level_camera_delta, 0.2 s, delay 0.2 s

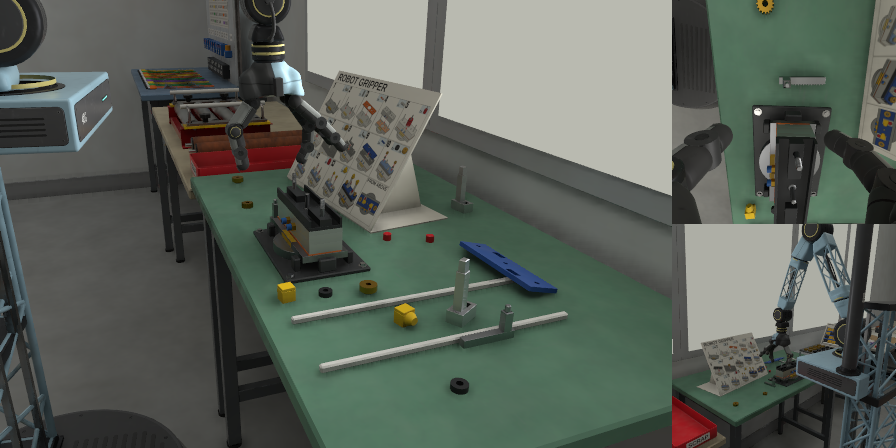R -113 273 1056, 4 100 0, 94 -4 35, 92, tips 0 -64 176, 30 125 157, 0 51 178, -30 125 157. Base. Camera 423, 0 36 93, 100 -1 0

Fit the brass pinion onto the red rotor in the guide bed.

R468514552500499502469t500514500i500501500m500481482r500500500 B500500500
